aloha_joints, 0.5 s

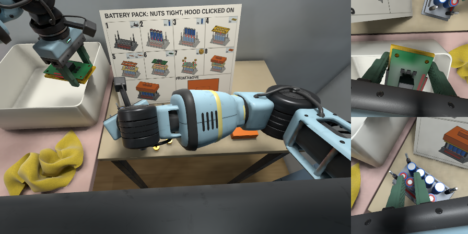R joints 93 5 -88 109 -155 80 68, 457 137 888, 59 39 -70, 57 -82 1, 17. L joints 124 43 -95 89 -85 89 -59, 563 255 961, 1 0 -100, -96 26 -1, 69. Torso joints 406. Base. Head -3 58. Camera 183 -3 1298, 53 -3 -84, -5 -100 0
[2.158, 0.745, -1.659, 1.556, -1.489, 1.560, -1.030, 0.63, 1.620, 0.083, -1.528, 1.896, -2.697, 1.402, 1.184, 0.16, 0.406, 0.000, 0.000, 0.000, -0.050, 1.006]

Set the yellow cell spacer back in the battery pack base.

[2.160, 0.745, -1.659, 1.557, -1.490, 1.562, -1.028, 0.55, 1.602, 0.088, -1.543, 1.888, -2.720, 1.385, 1.188, 0.09, 0.407, 0.000, 0.000, 0.000, -0.050, 1.004]
